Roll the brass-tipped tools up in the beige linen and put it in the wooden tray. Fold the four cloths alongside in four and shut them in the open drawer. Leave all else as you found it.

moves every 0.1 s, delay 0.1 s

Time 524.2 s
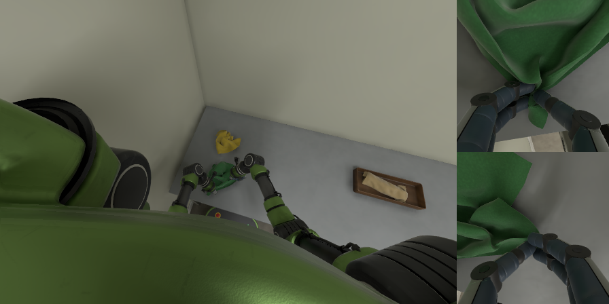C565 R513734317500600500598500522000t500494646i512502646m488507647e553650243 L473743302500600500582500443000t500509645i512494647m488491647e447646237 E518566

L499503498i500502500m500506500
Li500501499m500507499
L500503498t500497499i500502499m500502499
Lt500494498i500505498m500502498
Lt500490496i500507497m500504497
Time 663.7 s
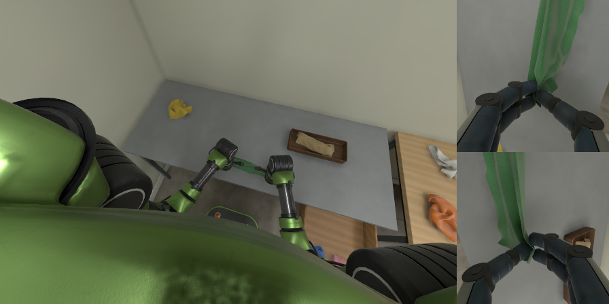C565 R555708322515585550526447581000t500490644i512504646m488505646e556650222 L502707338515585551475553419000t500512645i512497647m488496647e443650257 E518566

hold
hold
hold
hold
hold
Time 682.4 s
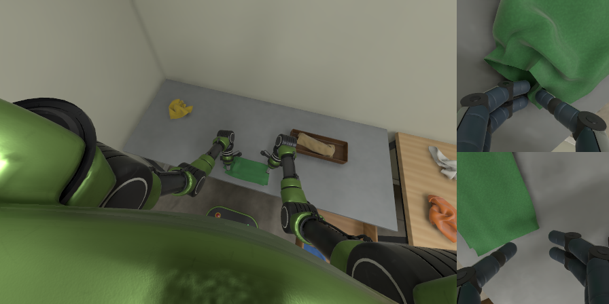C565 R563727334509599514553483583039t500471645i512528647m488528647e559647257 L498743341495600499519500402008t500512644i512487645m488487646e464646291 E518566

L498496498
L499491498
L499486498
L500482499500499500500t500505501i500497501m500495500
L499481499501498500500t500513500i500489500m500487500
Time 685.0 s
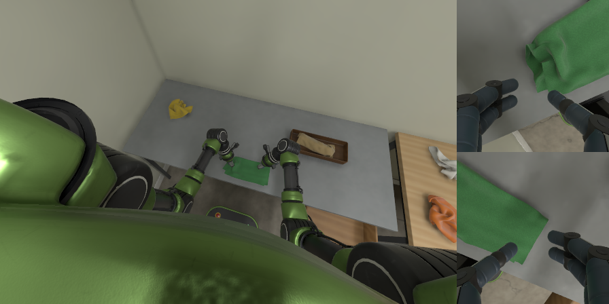C565 R555718331511598515594485532037t500472645i512527647m488527646e558650242 L498721341501599516561512422037t500527645i512474647m488474647e453651267 E518566

R488492495513517505500 L500488497510485490500
R488493495513517505500 L500489496509485490500
R488493495513517504500 L500489496509485490500
R488494495514517504500 L499490495509485490500
R487494495514517504500 L499490495510485491500
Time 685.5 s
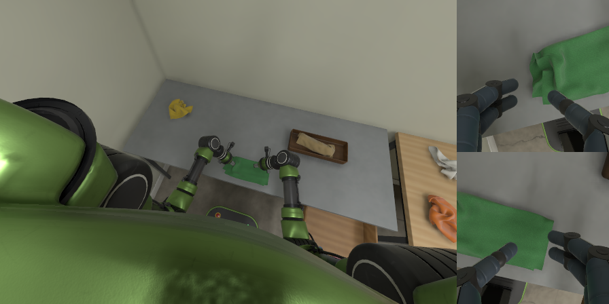C565 R550714329510594532599488502037t500472645i512527647m488527646e556651225 L498716340510595531580511441037t500527645i512474647m488474647e447650252 E518566

R486494495514517505500 L500491494510485491500
R487495495512516505500 L500491495509486491500
R489496496511514504500 L500493495508488492500
R491497496509511503500 L500495496506491494500
R494498497506507502500 L500497497504494496500
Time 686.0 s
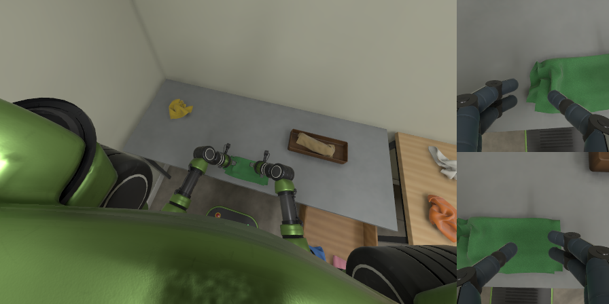C565 R545712329513589544598495479037t500472645i512527647m488527646e557649215 L498713339514589544590507458037t500527645i512474647m488474647e443648243 E518566

hold
hold
hold
hold
hold
hold
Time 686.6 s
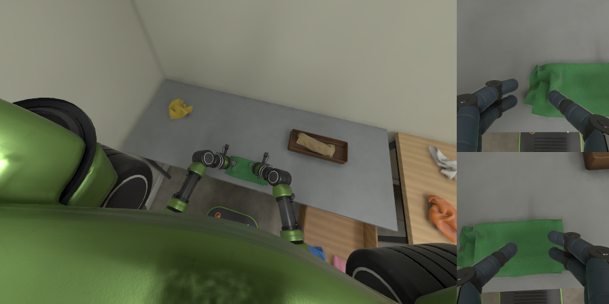C565 R544712328515587547596498473037t500472645i512527647m488527646e558649212 L498712338515587547593505463037t500527645i512474647m488474647e441647240 E518566

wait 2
B501502500
B503507500
L500500500 B506514500
B509522500
R496500502 L497501502500500499500 B512529500
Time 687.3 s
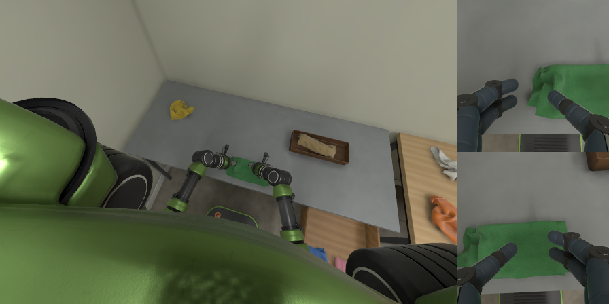C565 R543712329514587548596499473037t500472645i512527647m488527646e556649213 L498712339514587548593505463037t500527645i512474647m488474647e440647241 E518566

B516536500
B518543500
B520548499
B522553499
B525557500
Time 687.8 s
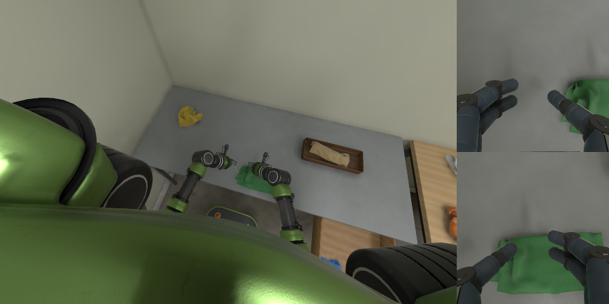C565 R543712328515587548596498473037t500472645i512527647m488527646e560649210 L498712339515587548593504463037t500527645i512474647m488474647e443647238 E518566

B526560500
B527562500
B527564500
B528565500
B528565499
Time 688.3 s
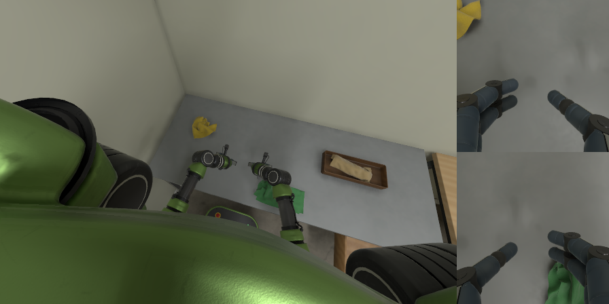C565 R543712328515587547596498473037t500472645i512527647m488527646e560649209 L498712338515587548593504463037t500527645i512474647m488474647e444647237 E518566

B527564499
B526562500
B525559500
L501499498 B524556500
B522551500
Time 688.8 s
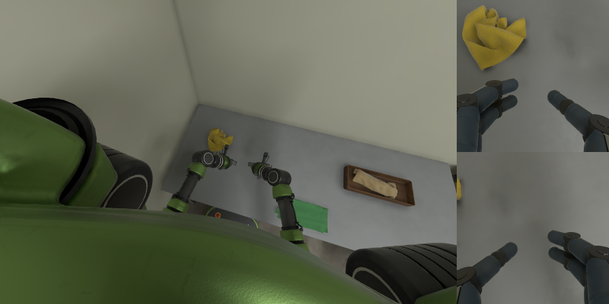C565 R544712328515587547596498473037t500472645i512527647m488527646e561649209 L499712338515587548593504463037t500527645i512474647m488474647e445647237 E518566

B519545500
B516540500
R502499497501500500500 B514534500
B511526499
B508519499
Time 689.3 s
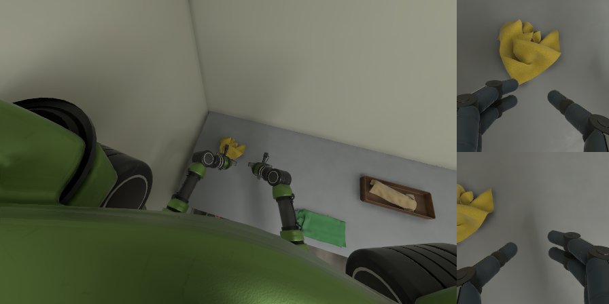C565 R544712327515587548596498473037t500472645i512527647m488527646e559649211 L499712338515587547593504463037t500527645i512474647m488474647e442647239 E518566

B505512500
hold
hold
hold
R500502499 L500502499
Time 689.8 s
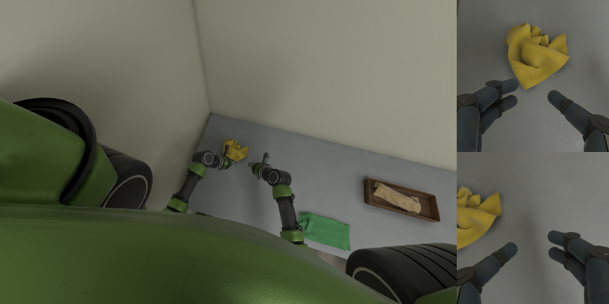C565 R544712328515587548596498473037t500472645i512527647m488527646e558649211 L499712338515587548593504463037t500527645i512474647m488474647e441647240 E518566

R499510500e500509501 L499510500e500509500
R499518500e500518500 L499519500e500518500
R499525500e500525500 L499525500e500525500
R500524500e500527500 L500524500e500527500
R500519499e500522500 L500518499e500522499
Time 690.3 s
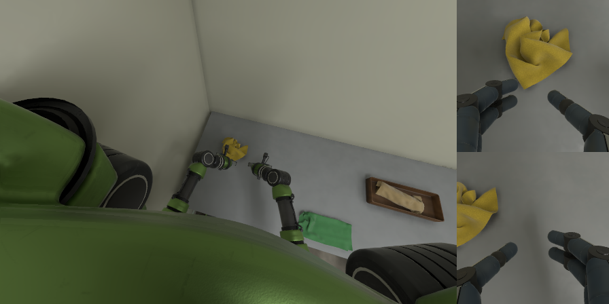C565 R544713328515587548596498473037t500472645i512527647m488527646e558649211 L499713338515587548593504463037t500527645i512474647m488474647e442647240 E518566

hold
hold
L500501499
hold
hold
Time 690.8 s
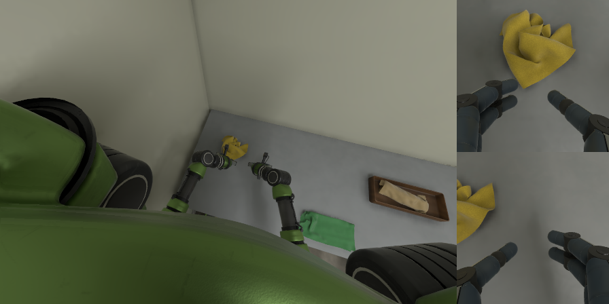C565 R543712328515587548596498473037t500472645i512527647m488527646e558649212 L498712338515587548593504463037t500527645i512474647m488474647e441647240 E518566

hold
R500500502499501500500
R498499505499502501500
R495499511497504503500
R493499517496506504500
R491500523494507505500
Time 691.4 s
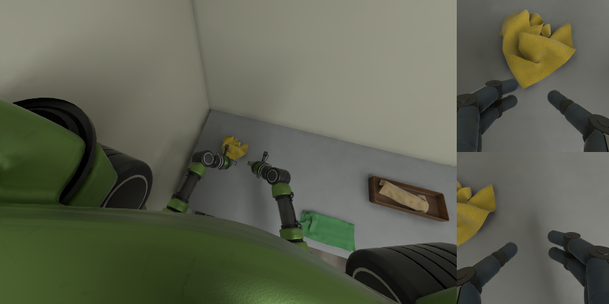C565 R543712330515587546596499471037t500472645i512527647m488527646e558649214 L499712338515587548593504463037t500527645i512474647m488474647e441647240 E518566

R490500527493509506500
R489500529492510507500
R488500529492510507500
R488501529492510507500
R488501529491511507500
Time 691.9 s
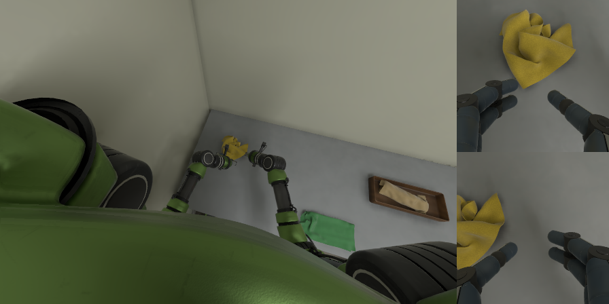C565 R538712342512593534591504458037t500472645i512527647m488527646e556651231 L499712338515587548593504463037t500527645i512474647m488474647e441647240 E518566

R488501529491511507500
R488502529491511507500
R488504529490511506500
R488506529489511506500
R488508528489511505500
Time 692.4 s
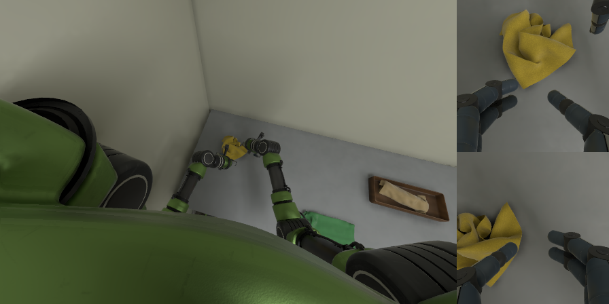C565 R533714354507598519582505443037t500472645i512527647m488527646e554649250 L499712338515587548593504463037t500527645i512474647m488474647e441647240 E518566

R489510526489511505500
R490511524490510505500
R492510520491509504500
R494508515493507503500
R496505510495505502500
